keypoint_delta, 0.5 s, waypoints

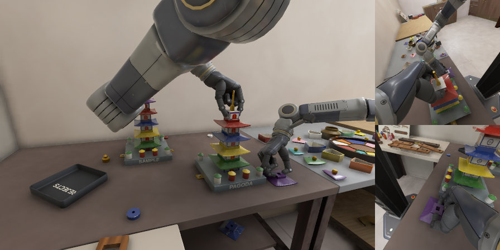R 298 326 505, 13 87 -48, -97 0 -25, 15, tips 17 26 107, 17 66 108, 6 45 63, -10 43 56, -22 42 51. L 138 122 542, 12 91 -40, -96 0 -28, 17, tips 16 -25 124, 16 -68 125, 6 -45 63, -10 -42 56, -22 -42 51. Camera 334, 0 29 96, 100 -1 0

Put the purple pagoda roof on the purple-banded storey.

R493438501487500497516500504t499511495i502487494m500500500r500500500l500500500 L499496502494499498506499503t500505500i500495500m500501501r499500501l500500500
